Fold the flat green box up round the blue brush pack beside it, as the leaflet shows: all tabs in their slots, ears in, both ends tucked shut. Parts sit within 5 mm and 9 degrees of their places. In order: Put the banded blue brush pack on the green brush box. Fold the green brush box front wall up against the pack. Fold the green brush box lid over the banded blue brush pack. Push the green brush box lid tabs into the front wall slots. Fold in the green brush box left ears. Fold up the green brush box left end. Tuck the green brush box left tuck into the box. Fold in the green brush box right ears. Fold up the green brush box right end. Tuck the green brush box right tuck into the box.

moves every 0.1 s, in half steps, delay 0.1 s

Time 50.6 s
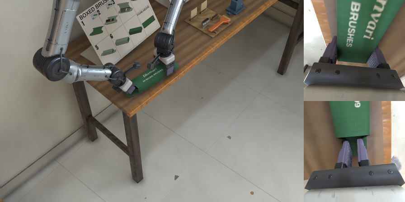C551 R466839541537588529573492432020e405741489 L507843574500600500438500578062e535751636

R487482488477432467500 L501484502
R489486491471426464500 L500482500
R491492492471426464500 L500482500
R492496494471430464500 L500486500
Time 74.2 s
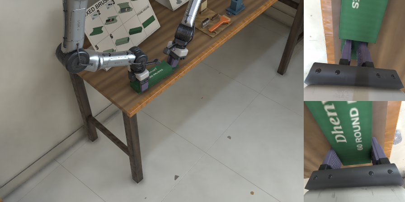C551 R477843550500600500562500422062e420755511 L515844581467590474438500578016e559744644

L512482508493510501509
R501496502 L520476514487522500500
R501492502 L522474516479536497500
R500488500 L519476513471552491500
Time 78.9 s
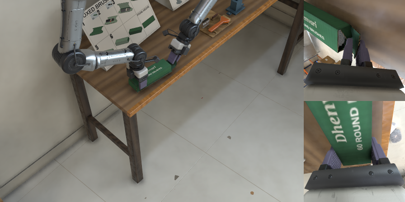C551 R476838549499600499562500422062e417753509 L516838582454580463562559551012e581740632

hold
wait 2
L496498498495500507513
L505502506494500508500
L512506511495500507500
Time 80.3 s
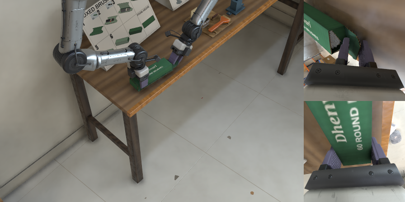C551 R477838550500600500562500422062e417754510 L518841583450577460559564549024e580741633

L493492495
L492494494
L491498492
L493500492
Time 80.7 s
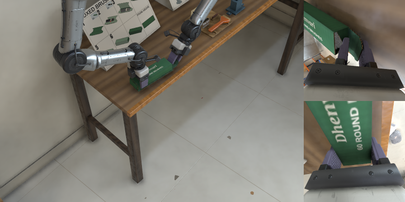C551 R477838550500600500562500422062e417754510 L517840582450577460559564549025e580741633

hold
hold
hold
hold
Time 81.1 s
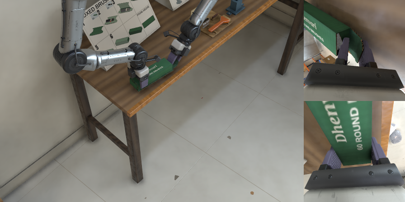C551 R477838550500600500562500422062e417754510 L516840582450577460559564549025e580741632

L495496497502500499490
L493490495503500497490
L492488494502500496485
L492490494502500496500
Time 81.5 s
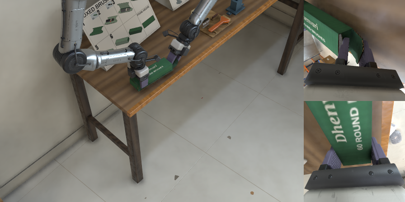C551 R477838550501600500562500422062e417754510 L516839581451578461560563550024e580741632

L493492495
hold
hold
hold
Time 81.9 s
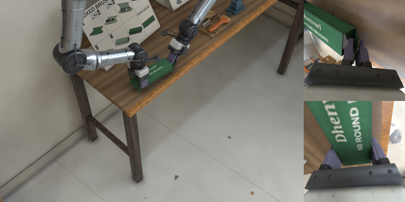C551 R477838550500600500562500422062e417754510 L515838581453579461561561550009e581741632

hold
hold
R501502502 L503498500500502500500
R501506502 L507494502
R500514500 L510496502506502492500e507496502
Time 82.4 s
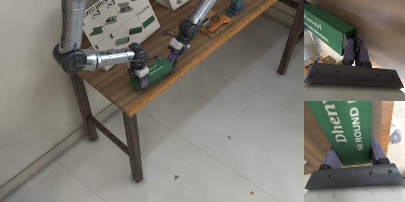C551 R477838551501600501562500422062e417754510 L515837581452579462561561550009e581741632

R499520498 L507500505513500484500e502500499
R499524498498500501500 L500500503520500475500e497506490
R500520500497500503500 L497498497527500467490
R500512500 L489496491531500460500
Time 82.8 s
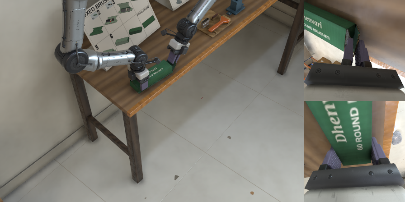C551 R478843551501600500562499422062e419754511 L516837581467590473570543557010e581741630

L483494486534500457500
L478494484531500460500
L481498484528500465500
L487500490517500477500
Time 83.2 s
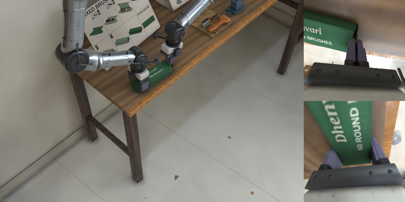C551 R478843550501600500562499422062e419754511 L513836579493600495578508562002e573748622

L495500497510500487500
L507502505517500477500
L517508514534500457500
L520516514550498438500
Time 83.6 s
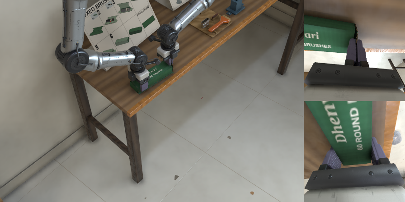C551 R477843550501600500562499422062e419754511 L514836579513599510577484561001e567752617

L517520514553498433500
L516518513537498455500
L504508502514500483514
L503504500503498497508
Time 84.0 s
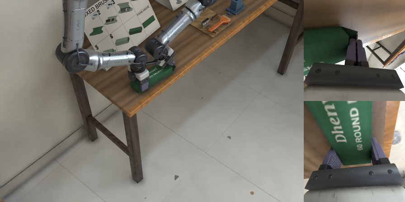C551 R477843550501600499562499422062e419755511 L516839581543584534566445552001e553757607

L503502500
hold
L500500500497500505500
L500498500478500530497
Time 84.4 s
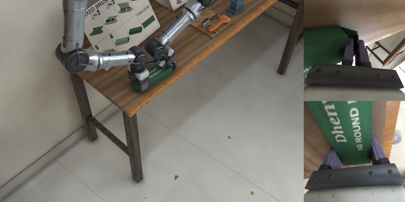C551 R477843550501600499562499422062e419755511 L517839581542584534565446552009e553757607

L500492500456500556500
L507484505445498571506
L509476508442498574529
L515480511447488570500
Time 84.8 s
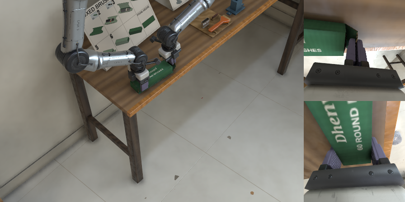C551 R478843551502600501562500422062e419755511 L517836582499600500578501563003e574748623

L521488519454478566500
L523500520461474565500
L520514517465476564500
L516524513468478561500
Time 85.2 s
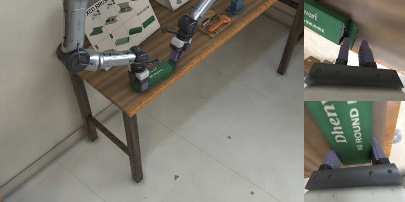C551 R477843550499600499562499422062e420755512 L521836585458585468555552566032e584737634

L512520511477484546500
L507512505487492527500
L503506500494496511500
L500504500498498504500
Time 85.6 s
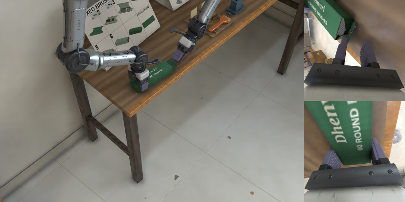C551 R477843550499600499562499422062e420755512 L523839586443569455536570562032e584738634

hold
hold
L499504498
L497508497499502498500
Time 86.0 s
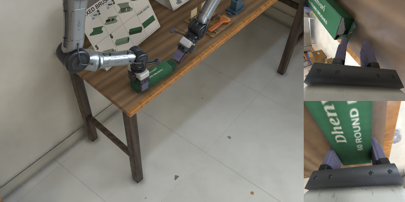C551 R477843550499600499562499422062e420755512 L523839586443568454535570562032e583738634

L492504494
L491496492
L488494492502500499500
L491496492505500496500
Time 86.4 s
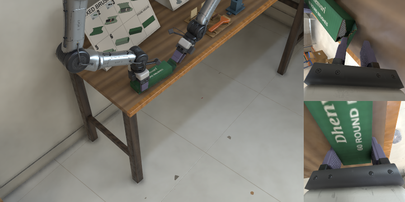C551 R477843550499600499562499422062e420755512 L521840585443568455536570561031e582739633

L487496490505500493500
L487498490506500492500
L485502489506500492500
L487506488506500492500
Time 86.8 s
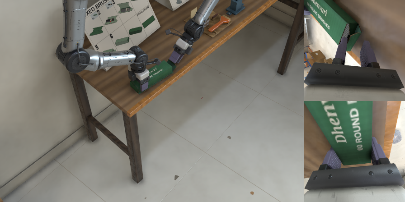C551 R477843550499600498562499422062e420755512 L519839583446573457539566564031e582740633

L488508489505500493500
L489506491505500496500
hold
hold
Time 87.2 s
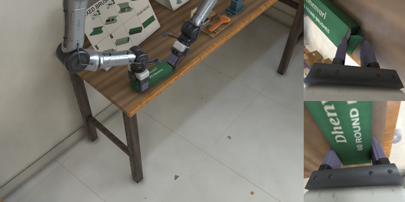C551 R477843550499600499562499422062e420755512 L516840581449576460542562566031e580741632

hold
L500502500499500498488
hold
hold
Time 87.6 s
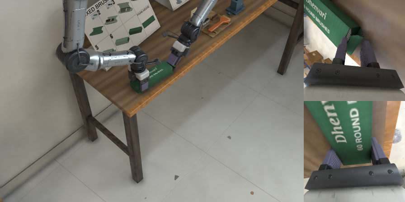C551 R477843550499600498562499422062e420755512 L516840581450576460542562566030e579741632

hold
hold
hold
hold
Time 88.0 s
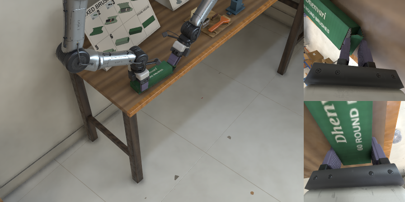C551 R477843550499600499562499422062e420755512 L516840581450576460542562566020e579741632

hold
L495500497
L489498494
L487496490
L487496490
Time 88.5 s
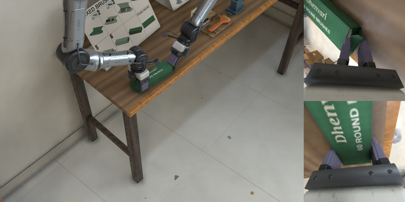C551 R477843550499600498562499422062e420755512 L516840581450577460542562566020e579742632

L488494492500500503500
L488494492497500505500
L491494492
hold
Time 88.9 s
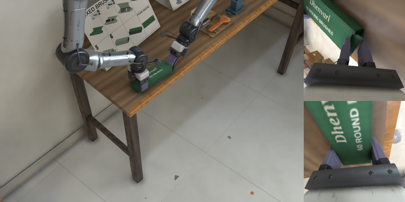C551 R477843550499600499562499422062e419755511 L514839580449576459541563565020e579742632

hold
hold
L493496495497500505500
L491494492495500510500
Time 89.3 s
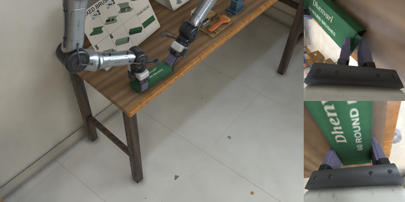C551 R477843550499600499562499422062e419755511 L514839579448575458540565565020e579742632

L488494489
L484496487497500505500
L480496486495500504500
L480496486495500504500
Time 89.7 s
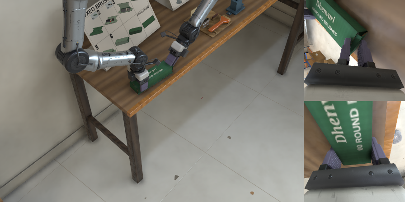C551 R477843550499600499562499422062e419754511 L513838578446572457539567564019e579742631

L483496486
hold
hold
hold
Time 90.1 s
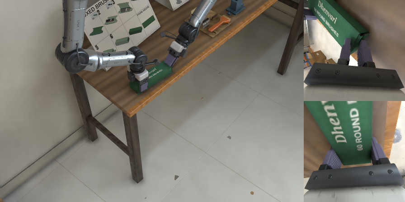C551 R476843550499600498562499422062e419754511 L512838578446572456538567563019e578742632

L484498487
L480498486
hold
hold
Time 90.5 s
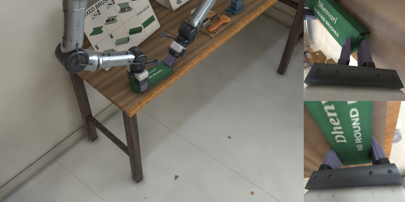C551 R476843550499600498562499421062e419754511 L512838578446572456538567564019e578743632

hold
hold
L500496500500500500500
R509502508503500500518 L513488510503500497540
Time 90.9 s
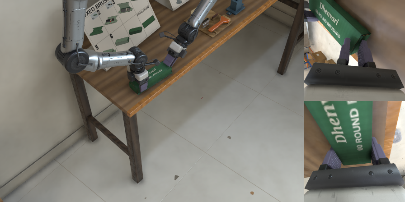C551 R476843549499600498562499422062e419754511 L511838577445572457539567563021e578743631

R508502506 L520482514508498491540
R504500502 L520476514511498485540
R500490500 L520466517519500476540e515478529
R499476498502500499500 L523452517525500468540e515476529
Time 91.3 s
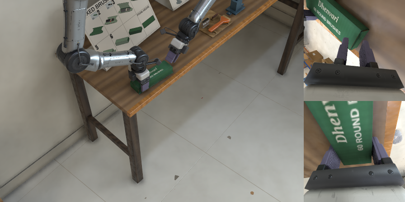C551 R477843551499600499562500422072e420755512 L515833580452579462543559568032e581740634

R497460497 L525440520530500461540
R496448495 L524432519531500460535
R491440492 L520436514528500462500
R481436484 L518448511524500469500
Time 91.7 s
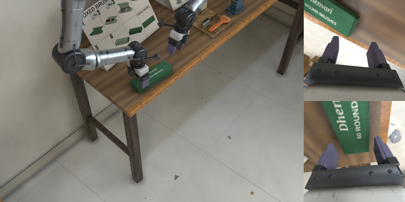C551 R477832550500600500562500422080e415753508 L520819584479596483557526578072e584735639

R468432475e456474461 L508470506514500483500
R458432467e451468455 L501490502505500493500
R457440466499500498500
R464454473
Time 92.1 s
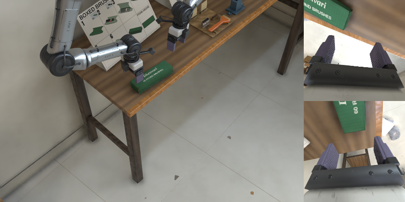C551 R469818544500600500562500422080e405747500 L521815585486598489558517579080e584735639

R478474484500500500500
hold
hold
hold
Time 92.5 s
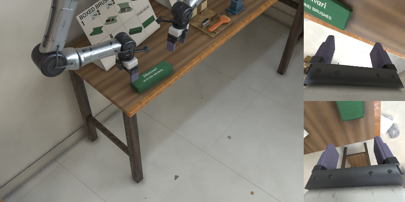C551 R466815542500600500562500422080e402744498 L521815585486598489558517579080e584735639

hold
hold
hold
hold
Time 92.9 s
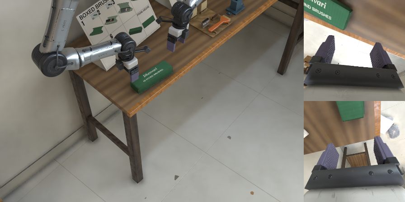C551 R466815542500600500562500422080e402744498 L521815585486598489558517579080e584735639

hold
hold
hold
hold
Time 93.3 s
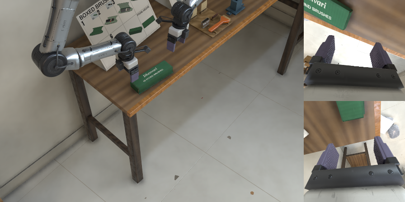C551 R466815542500600500562500422080e402744498 L521815585486598489558517579080e584735639

done
